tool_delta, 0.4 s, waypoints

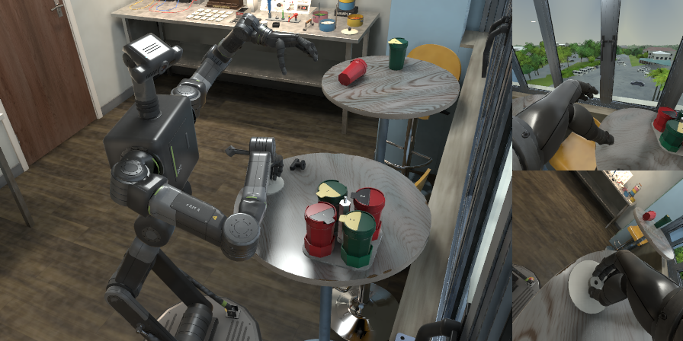R -25 950 1259, 0 100 1, 16 -1 99, 22, tips 16 29 124, 21 66 125, 4 65 125, -13 61 122, -28 63 109. L 101 623 1436, 36 68 -63, -92 36 -13, 92, tips 15 7 124, 21 -101 125, 4 -100 125, -13 -101 122, -28 -100 105. Base. Camera 2014, -3 59 81, 100 6 0

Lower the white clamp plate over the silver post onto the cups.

R471475455501500502485t501521493i500486496m501491497r500499500l500499500 L500500500500500500499t500500500i500500500m500500500r500500500l500500500
